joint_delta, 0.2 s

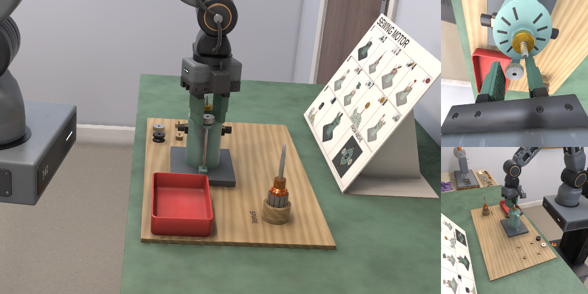R joints -7 17 116 0 47 -111, 453 50 942, 0 0 -100, 88 47 0, 33. Torso joints 482. Base. Camera 505 -1205 1409, -2 92 -39, 99 5 8

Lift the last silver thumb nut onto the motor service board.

R500500500500501790500 B500500500
